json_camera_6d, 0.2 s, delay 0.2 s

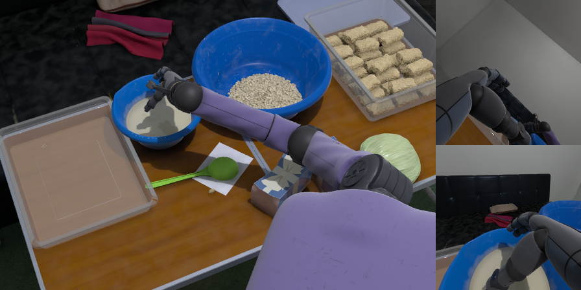R -161 -134 1660, -61 34 71, 24 -78 58, 83, tips 17 -11 104, 26 92 107, 7 92 107. L -200 291 1136, 39 -77 50, 91 42 -5, 83, tips 17 11 104, 26 -92 107, 7 -92 107. Camera 1342, 0 -63 -78
{"right": {"position": [-0.161, -0.134, 1.660], "rotation": [-0.754, -0.527, -0.392, 0.242, -0.778, 0.579], "gripper": 0.083, "thumb": [0.017, -0.011, 0.104], "index": [0.026, 0.092, 0.107], "middle": [0.007, 0.092, 0.107]}, "left": {"position": [-0.200, 0.291, 1.136], "rotation": [0.172, -0.475, -0.863, 0.905, 0.422, -0.052], "gripper": 0.083, "thumb": [0.017, 0.011, 0.104], "index": [0.026, -0.092, 0.107], "middle": [0.007, -0.092, 0.107]}}

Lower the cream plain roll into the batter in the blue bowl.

{"right": {"position": [-0.146, -0.162, 1.619], "rotation": [-0.666, -0.568, -0.483, 0.240, -0.777, 0.582], "gripper": 0.083, "thumb": [0.017, -0.010, 0.104], "index": [0.026, 0.092, 0.106], "middle": [0.007, 0.092, 0.107]}, "left": {"position": [-0.200, 0.291, 1.136], "rotation": [0.172, -0.476, -0.863, 0.906, 0.421, -0.052], "gripper": 0.083, "thumb": [0.017, 0.011, 0.104], "index": [0.026, -0.092, 0.107], "middle": [0.007, -0.092, 0.107]}}
